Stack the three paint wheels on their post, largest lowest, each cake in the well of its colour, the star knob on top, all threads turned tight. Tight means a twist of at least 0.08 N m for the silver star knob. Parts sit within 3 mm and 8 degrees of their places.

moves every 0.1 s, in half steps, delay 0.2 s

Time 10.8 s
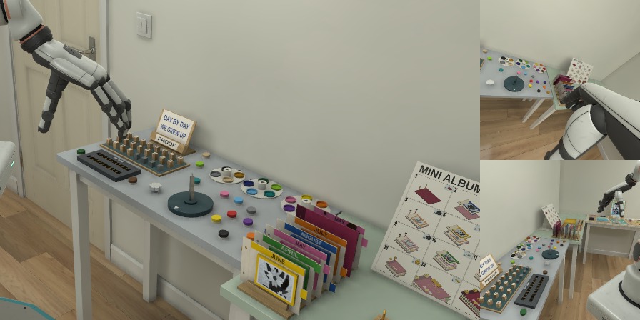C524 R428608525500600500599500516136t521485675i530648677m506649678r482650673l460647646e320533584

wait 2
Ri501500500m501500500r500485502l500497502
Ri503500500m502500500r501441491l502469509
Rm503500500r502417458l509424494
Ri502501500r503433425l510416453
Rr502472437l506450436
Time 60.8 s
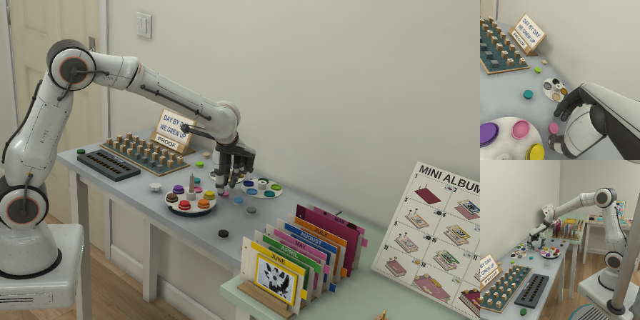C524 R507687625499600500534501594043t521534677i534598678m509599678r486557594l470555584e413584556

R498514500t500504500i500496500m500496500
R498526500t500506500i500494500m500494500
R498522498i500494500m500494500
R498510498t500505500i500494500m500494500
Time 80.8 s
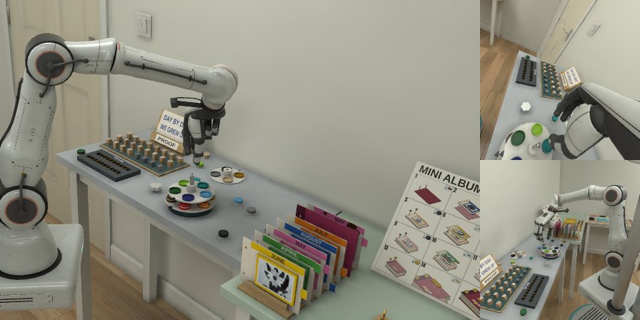C524 R483660621498600502474498596041t521535677i534598678m509598678r486557588l469556579e403580551

R502542594502528496500r500500503
R502542594502526498500r500500503l500500501
R502542592502526498500
R502544592502526496500
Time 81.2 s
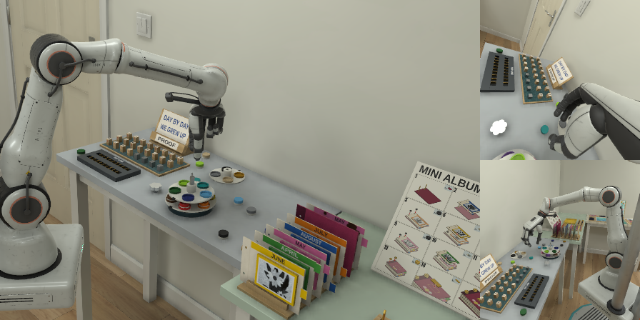C524 R483667642499600500494500600042t521535677i534598678m509598678r486557592l470556584e405582557

R501544590504526496500
R501546586504524496500
R501548580502522496500
R502546562502518496500
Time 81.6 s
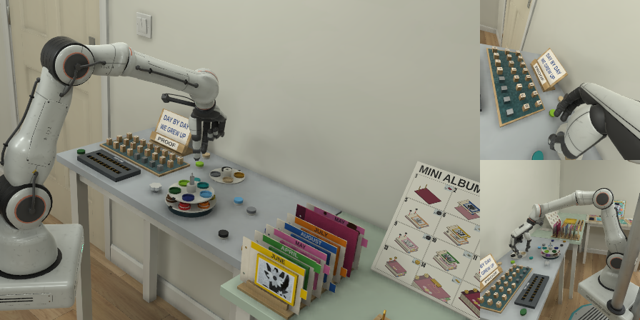C524 R484676663499600499513501599042t521535677i534598678m509598678r486557594l470556584e409585565

R500538540504512498500
R499522516
hold
hold
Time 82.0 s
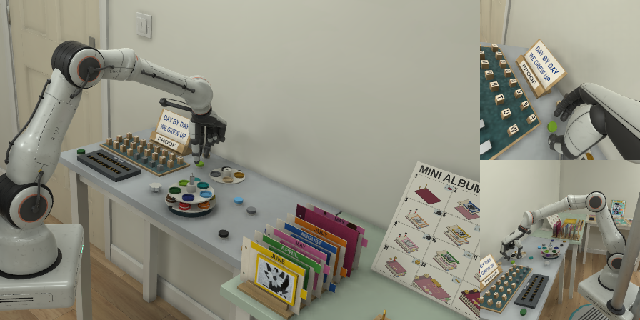C524 R484686677499600499526501597042t521535677i534598678m509598678r486557594l470556584e412588574

R500498498
R500500498t500503500i500497500m500496499
R500512498t500505500i500495500m500494499
R500524498t500505500i500495500m500494500
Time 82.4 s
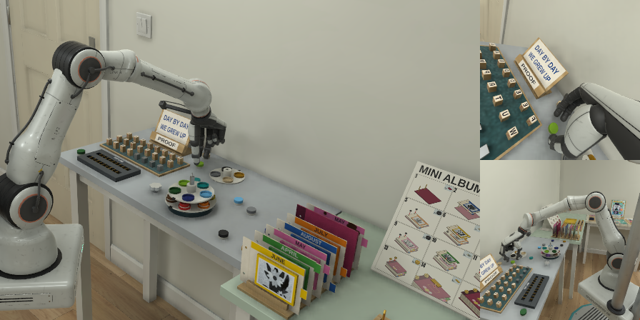C524 R484687677500600500526500596042t521535677i534598678m509598678r486557594l470556584e412588574

R500522498t500504500i500494500m500495500
R498510498t500504500i500495500m500495500
R498502498t500504500i500494500m500495500
Rt500504500i500494500m500495500
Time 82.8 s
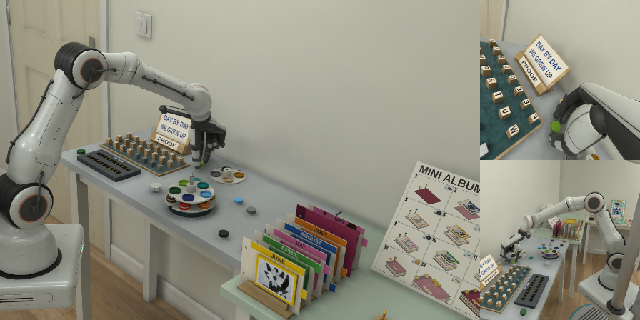C524 R484691677500600500526500596030t521540677i534592678m509591678r486557594l470556584e414589575

Rt500504500i500494500m500495500
Rt500501500i500499500m500499500
R498494496t500505499i499498499m500499499r500500498l500500499
R497480486500504498500t501509497i499497498m500497498r500500496l501500496
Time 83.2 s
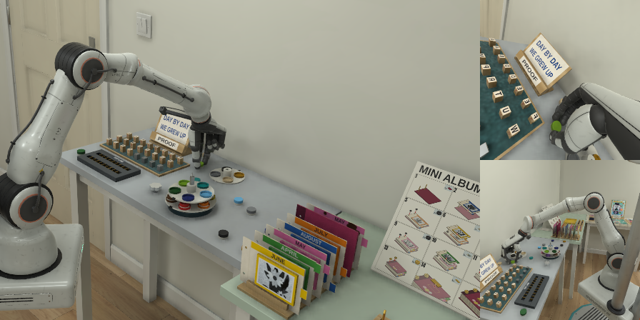C524 R484692677500600500526500596021t522543677i534585679m509586678r486557594l470556584e414589575

R494464472500508498500r500500496l501501496
R491452448500514500500t500509498i499495499m500495499r500500496l501501496
R487452425500520500500r500500496l501501496
R486456409500526500500r500501496
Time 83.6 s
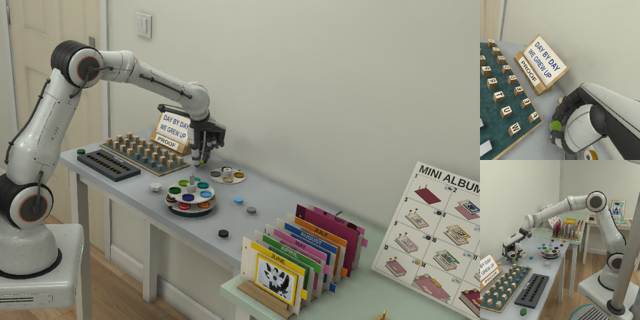C524 R484688675501600500529499596020t522544676i534586678m509586678r486557590l470556581e411587572

R484462401498528500500r500501496l500501497
R484468399498528500500r500501496l500501497
R484470397498530502500
R484472399496530502500r499501497l500501497
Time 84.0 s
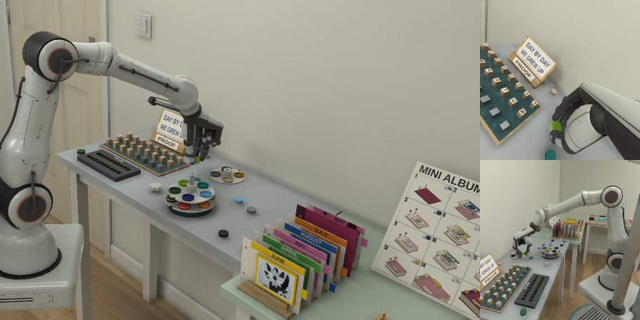C524 R481679657501600501546498589020t521544677i534585678m509585679r486558585l470557577e399580558

R486474397496528500500
R486480397496528500500r499502498l500501498
R486488405496528502500
R490504426496522502500
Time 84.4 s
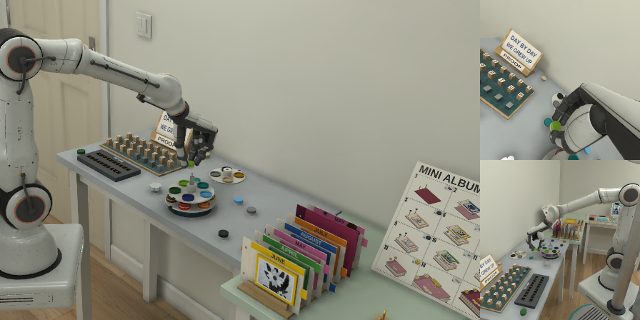C524 R478673634501600502565498576020t521544677i534585678m509585679r486559581l469559573e383578544

R493516450496514500500t501509498r500502499
R496514474
hold
hold
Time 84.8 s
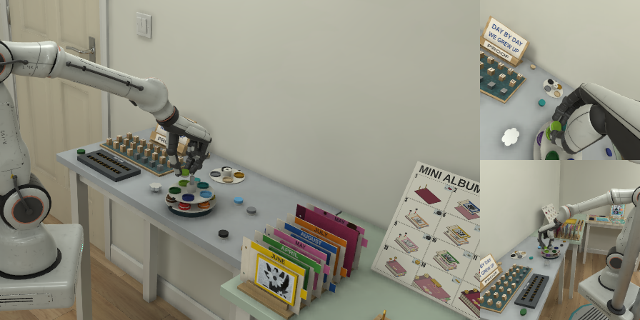C524 R476673618500600501577499564020t521544677i534585678m509585679r486560580l469559572e372579536

hold
hold
hold
R502500498
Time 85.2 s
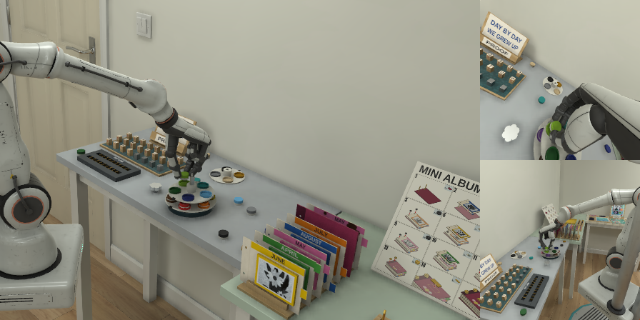C524 R476674617500600500577500564020t522544677i534585678m509585679r486561580l469559572e372579536

hold
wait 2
R500506500
R500512500
R500516498
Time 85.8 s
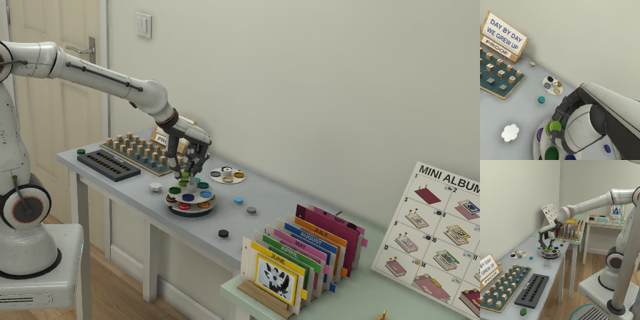C524 R476674617500600500577500564020t522544677i534585678m509585679r486561580l469559572e373579537

R500514498
R500510498
R500506500
hold
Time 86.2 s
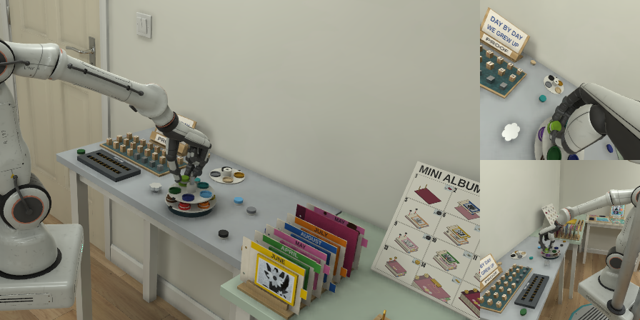C524 R476677617500600500577500564020t522544677i534585678m509585679r486561580l469559572e374578537

R500500498
hold
hold
Rt500506498i500497499m500496498
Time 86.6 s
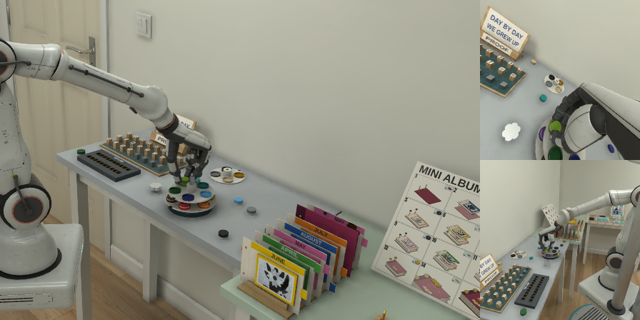C524 R476678617500600500577500564020t522544677i534585678m509585679r486561580l469559572e374578538

R500496498t500502500i500499500m500499500
Rt500499500i500501500m500501500
R500492500t500499500i500502500m500502500
R502474500t500499500i500502500m500502500
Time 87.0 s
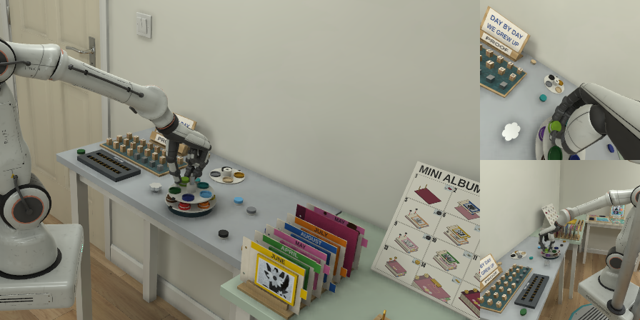C524 R477678617500600500577500564021t521543677i534585679m509585679r486561580l469559572e374578538

R506452498t500498500i500503500m500503500
R524434497t500495500i500507500m500507500r500499502l500499502
R546432497t500491500i500511500m500511500r500500505
R572452498t500494500r500499506l501497507
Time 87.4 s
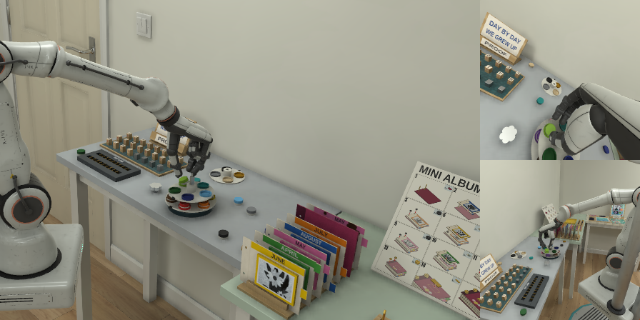C524 R478671617501600500577500564027t521541677i534588679m509589679r486561580l469559572e373579537

R590484497m500504499r500499504l501498504
R596512496t500500499r500496506l501497505
R592530494r500497505l501498504
R586546495r500498505
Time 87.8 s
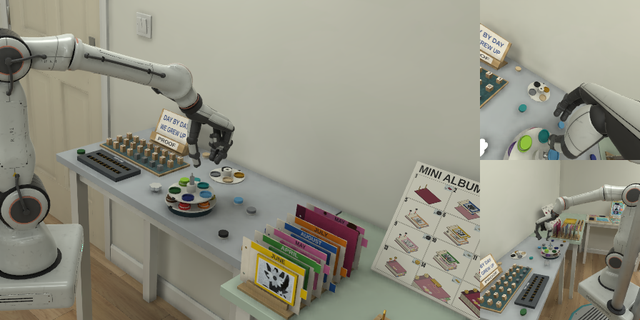C524 R494663617500600500577500564043t521534677i534599679m509598678r486560586l469556578e381578543

R580558495r500500503l501500502
R566570496r500500503l500501502
R546574497
R524566497l500501502
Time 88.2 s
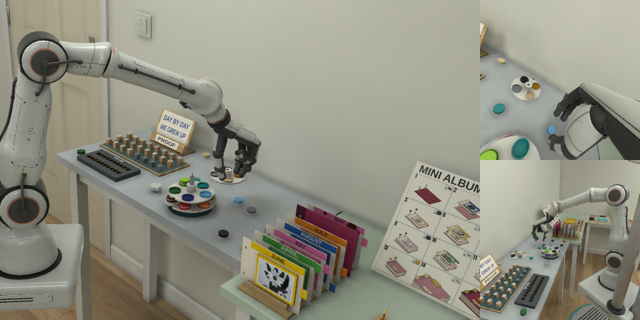C524 R513674617499600500577501564043t521534676i534599679m509598678r486557592l470554582e399580551

R510550497
R502526498
R498508498
hold
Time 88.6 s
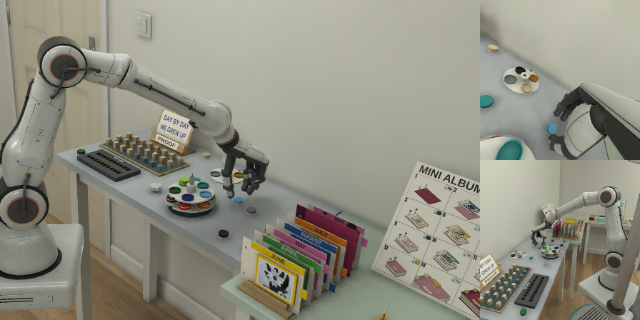C524 R518687617500600500577500564043t521534676i534599679m509598678r486557594l470555585e408582554

hold
hold
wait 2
R496498500
hold
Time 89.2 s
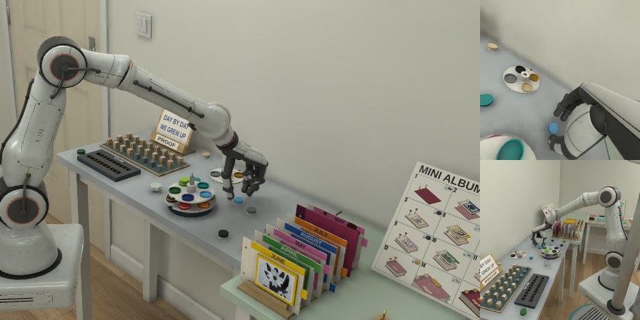C524 R518687617500600500577500564043t521534676i534599679m509598678r486557594l470555585e408582554

R498498498
hold
hold
R500512498t500504500i499493499m500495500
R500526496
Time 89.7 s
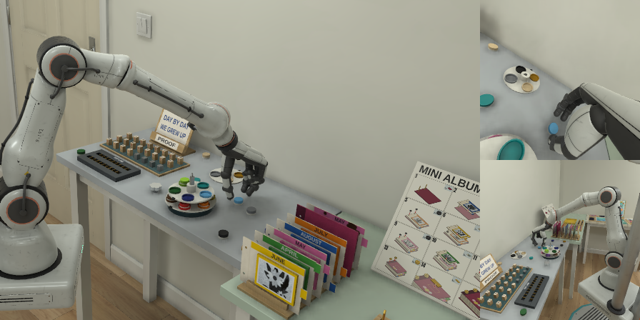C524 R518687617500600500577500564043t521534676i534599679m509598678r486557594l470555585e408582554

R498524496i500494499m500495500
R498508498t500503500i500496500m500495500
R498500498i500496500m500495500
R498500498t500503500i500496500m500495500
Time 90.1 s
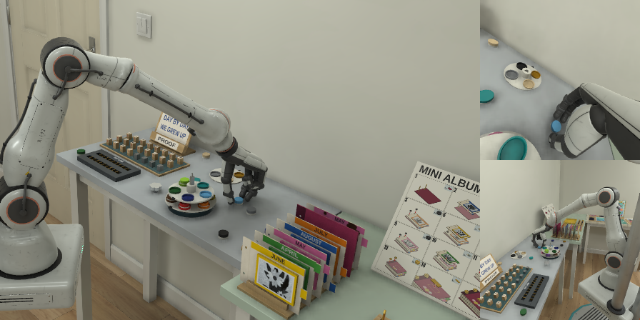C524 R518692616500600500577500564033t521538676i534591678m509593678r486557594l470555585e410583555

Rt500503500i500496500m500495500
Rt500503500i500496500m500495500
Rt500504500i500496500m500495500
R498494498t500499500i500496500m499500500
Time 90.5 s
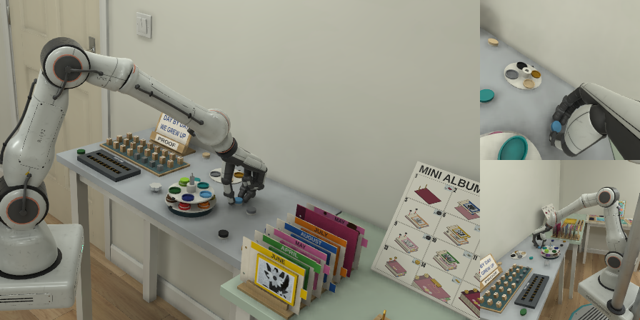C524 R518692616500600500577500564024t522541676i534586678m509586678r486557594l470555585e410583555

R496480498t500503499i500500499m500499499r500500499
R492462494500498500500t500507498i499499499m500497498r500501496l501501497
R475444485500494500500t500506499i499500500m500498499r500500496l501501496
R458436474500488500500i500498500r500500496
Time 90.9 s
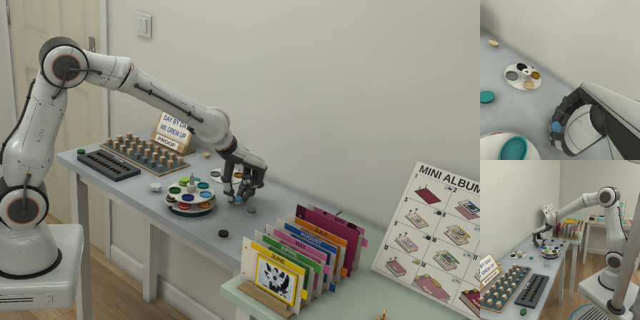C524 R518689616500600500577500564022t522541676i534585678m509584678r486557593l470555585e409582555

R442440465500482500500m500497499r500500496l500500496
R431452460500480502500t500505499i500497499r500500496
R427464456500478502500t500506499r500501496l501501497
R427474458500478502500r500501496l501501497
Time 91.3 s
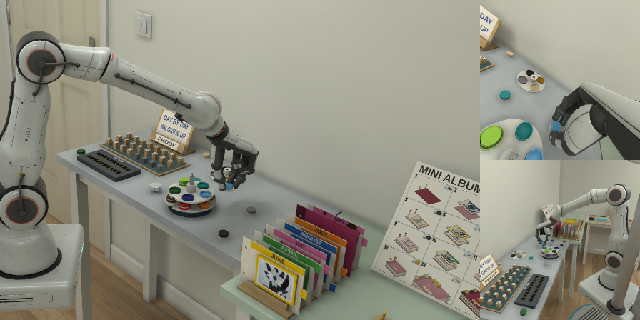C524 R508677611501600500570499572021t522542676i534585678m509584678r486557588l470556579e398579549

R444492465498484504500t501508498i499497499m499496499r500501496l500501497
R463508476498488504500r499501496l500501497
R481510489
Ri499496499r499502498l500501498
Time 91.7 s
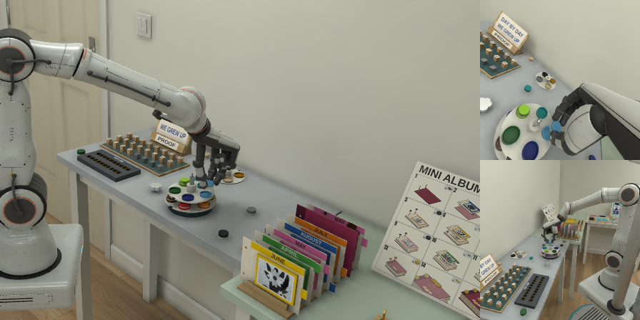C524 R495673602501600500560499580020t522543676i534585678m509584678r486558583l470558575e385578544

hold
hold
Rt500507499r500502499
R498500498
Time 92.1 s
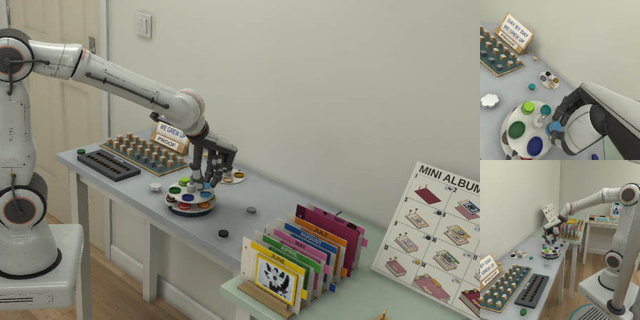C524 R493674602500600500558500581020t522543676i533585678m508584678r486560580l469559573e384578544

R500506498
R502512498
R502514500
R500512500
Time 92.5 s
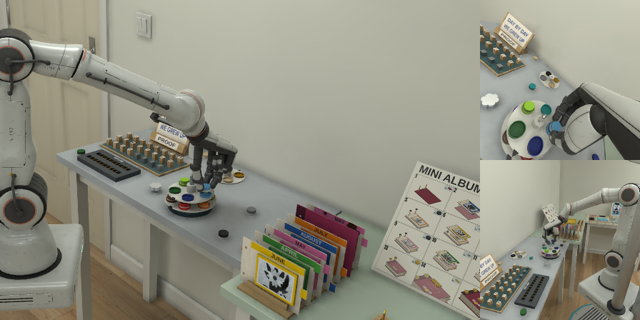C524 R493675602500600500558500581020t522543677i533585678m508584678r486561580l469559573e384578544

R498510500
R500508498
R500504498
hold
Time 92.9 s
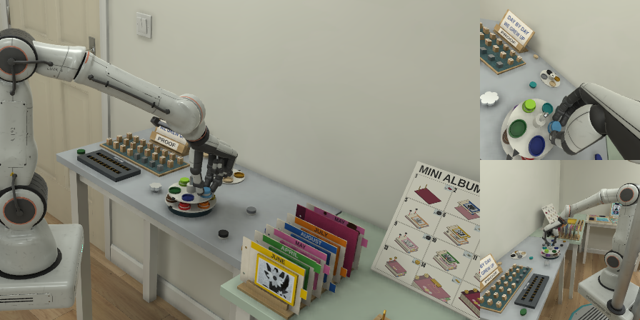C524 R493678602500600500558500581020t522543677i533585678m508584678r486561580l469559573e386578544

hold
Rt499506498i500497499m500497499
R498496498t500502500i500499500m500499500
Rt500499500i500501500m500501500
R502494498t500499500i500502500m500501500
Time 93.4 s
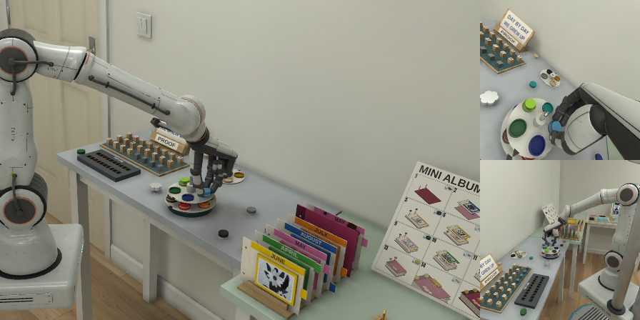C524 R494678602500600500558500581020t522543677i533585678m508584678r486561580l469559573e386578544

R517486489500498500500t500498500i500502500m500502500
R537480476500496500500t500498500i500503500m500503500
R560486460500494500500t500495500i500507500m500507500r500499502l500499502
R579498451500492500500t500492500i500510500m500512500r500500505l501498505
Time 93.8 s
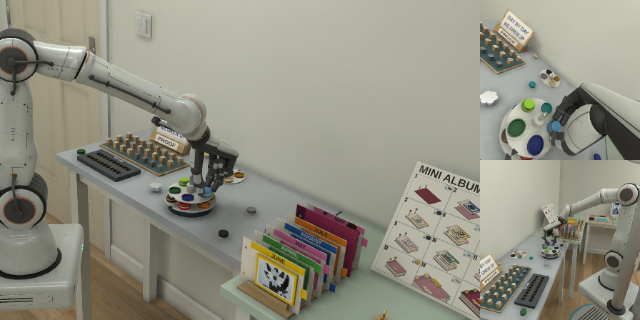C524 R495677601500600500557500582024t522541677i534587678m508585678r486561580l469559573e386578545

R589508445500490502500t500495500i500508500r500499506l500498504
R591514442500490500500t500499500r500495506l501498507
R589518443500490498500r500496506l501499506
R587520445500492498500i500501500r500499507l501499506
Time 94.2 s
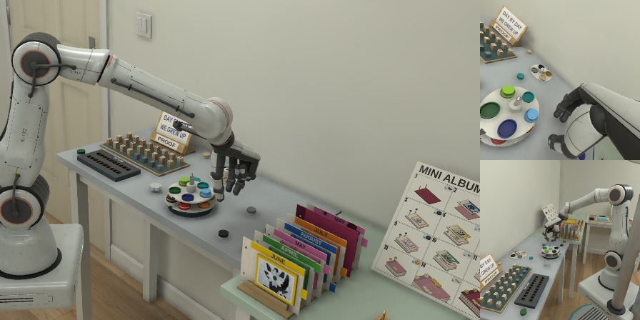C524 R511676591500600500552500585042t521534677i534596678m508597678r486560585l469557577e401580546

R583524447500492500500l501500503
R575528451500492498500
R554534465500494498500
R533532478
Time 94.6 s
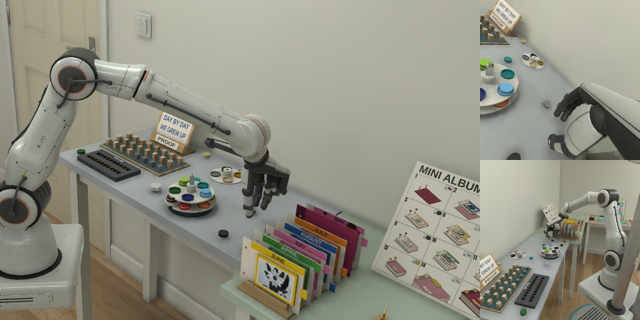C524 R531681580499600500546500589042t521535677i534598678m508598678r486557593l470555584e422587545

R513518491
R502504498
hold
R498498500
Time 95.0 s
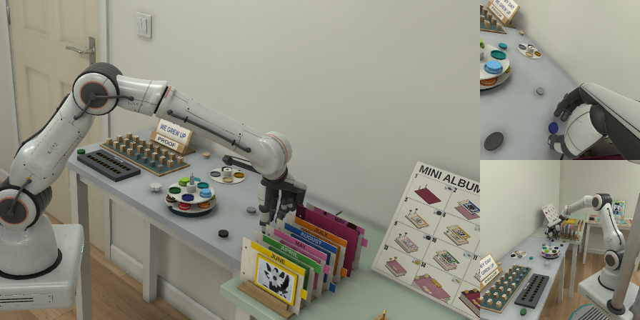C524 R540687574499600500543500590043t521535677i534598678m508598678r486557593l470556584e432593543

R498500500t500504500i500497500m501497500
R500512500t500506500i500495500m501494500
R500524500500498498500t500506500i500495500
R498524500t500506500i500495500m500494500
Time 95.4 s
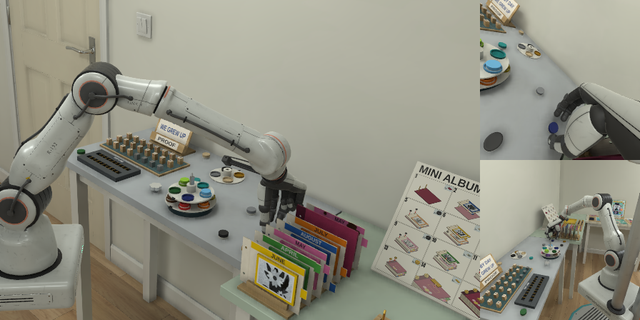C524 R540687574500600500543500590041t521536677i534597678m509598678r486557593l470556584e432592543

R498512500t500505500i500495500m500494500
Rt500505500i500495500m500494500
Rt500505500i500495500m500494500
Rt500500499i500495500m500499500
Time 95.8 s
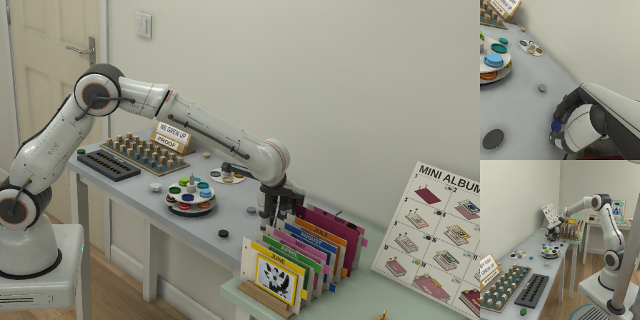C524 R540692574500600500543500591025t522544677i534590678m509590678r486557593l470556584e433593543

Rt500504499i500499500m499498499
R496496500500502500500t500509498i499498499m499496498r500500497l500500498
R490480503500506500500r500500496l501500496
R482464505500512500500t500506499m500497499r500500496
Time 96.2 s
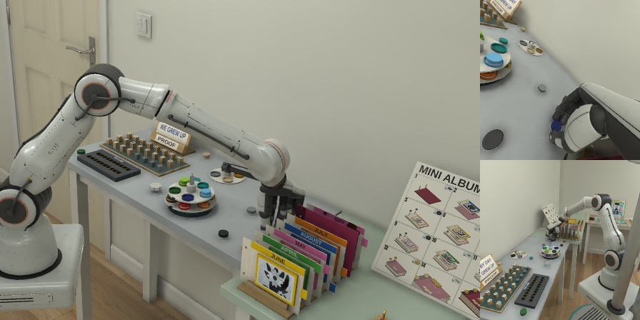C524 R540692574501600500543500590022t522544677i534587679m509587679r486557593l470556584e433593543

R469458510500520500500t500506498m500497498r500500496l501501496
R457464515500528500500t500507498i500497499m500496498r500500496l500501496
R451470517500534500500t500508498i500496499r500501496
R449476517500536500500t500508498r500501496l500501497
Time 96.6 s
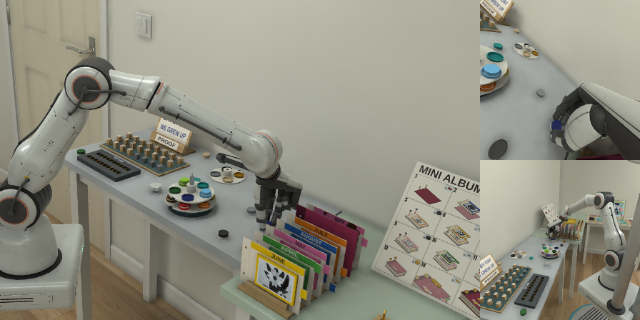C524 R536686576500600500551500586021t522545677i533588678m509587678r486557588l470556580e426589544

R449480517500536500500r499501496l500501497
R447482519498536500500l500501497
R447484517498536500500r499501497l500501497
R449484517500536500500
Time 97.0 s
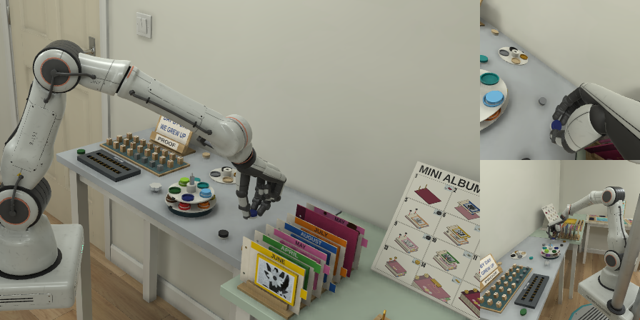C524 R525681580500600501572500569020t522546677i534587678m509587678r486558583l469558575e408581545

R451484517500534500500r500502499l500501499
R449484519500534500500
R451484519498534500500r500502499
R453484517498532502500
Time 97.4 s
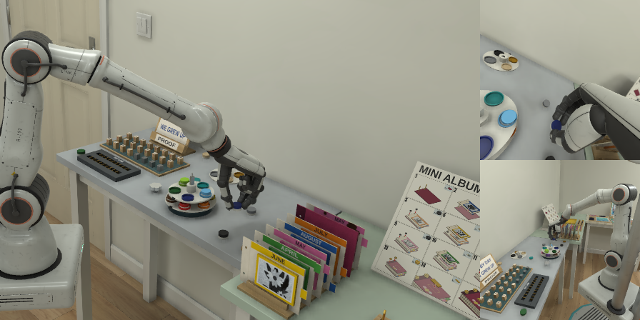C524 R514678583500600500588500547020t522546677i534587678m509587678r486559580l469559573e392578545

R453484517500532502500
R453486517500534502500
R451486517500536502500
R451486517498536502500
